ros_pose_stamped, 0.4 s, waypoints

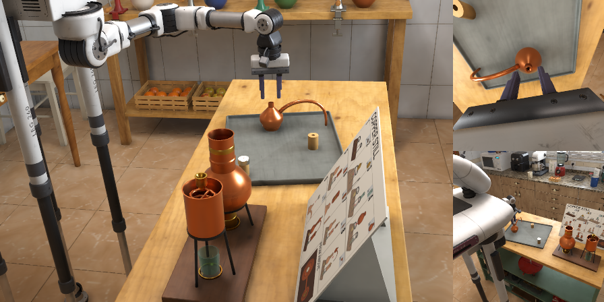R 667 296 942, 0 0 -100, -95 -32 0, 38. Base. Camera 1115 -1192 1592, -33 81 -48, 94 34 -6
pose: {position: {x: 0.6675, y: 0.2962, z: 0.9419}, orientation: {x: 0.812, y: -0.584, z: 0.000, w: 0.001}}
gripper: {position: 0.0377}
base: {forward: 0.0000, left: 0.0000, turn_left: 0.000}

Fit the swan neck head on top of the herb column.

pose: {position: {x: 0.6675, y: 0.2962, z: 0.9139}, orientation: {x: 0.816, y: -0.578, z: 0.001, w: -0.002}}
base: {forward: -0.0001, left: -0.0001, turn_left: 0.000}
